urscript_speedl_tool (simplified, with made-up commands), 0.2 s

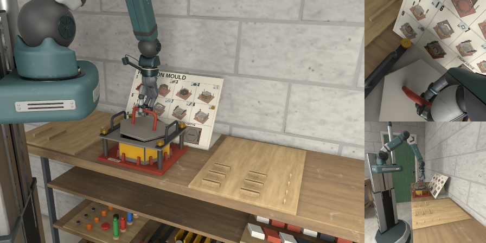R -140 375 1091, -31 79 -52, 41 61 68, 0, tips 14 45 121, 21 51 124, 5 48 125. Base. Camera 553, 1 35 94, 100 -3 0

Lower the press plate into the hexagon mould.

speedl(in_tool([0.000, 0.000, 0.000, 0.00, 0.00, 0.00]), a=5)
rq_move(255)
set_thumb([0.000, 0.000, 0.000])
set_index([0.000, 0.000, 0.000])
set_middle([0.000, 0.000, 0.000])
set_base([0.000, 0.000, 0.00])
